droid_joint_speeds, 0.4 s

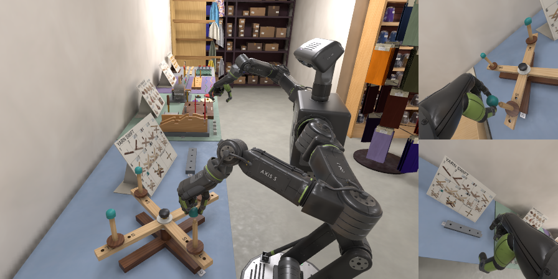R joints 115 65 -89 117 -99 83 -128, 462 -263 375, 1 1 -100, 100 0 1, 39, tips 15 10 115, 15 84 115, 6 43 74, -10 41 66, -21 39 60. L joints 110 104 -97 122 72 -73 34, 368 475 268, -1 0 -100, -97 -26 1, 12, tips 15 -27 125, 16 -64 126, 7 -45 63, -10 -42 56, -22 -42 51. Torso joints 459. Base. Camera 170 1056 772, 23 -88 -42, -97 -26 1

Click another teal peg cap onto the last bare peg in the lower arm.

[0.00, 0.00, 0.00, 0.00, 0.00, 0.00, 0.00, 0.59, 0.000, 0.000, 0.000, 0.000, 0.000, 0.000, 0.000, 0.000, 0.000, 0.000, 0.000, 0.000, 0.000, 0.000, 0.000, -0.10, 0.07, -0.12, 0.07, -0.14, 0.21, 0.08, 1.00, 0.000, 0.000, 0.000, 0.000, 0.000, 0.000, 0.000, 0.000, 0.000, 0.000, 0.000, 0.000, 0.000, 0.000, 0.000, 0.000, 0.000, 0.000, 0.000]
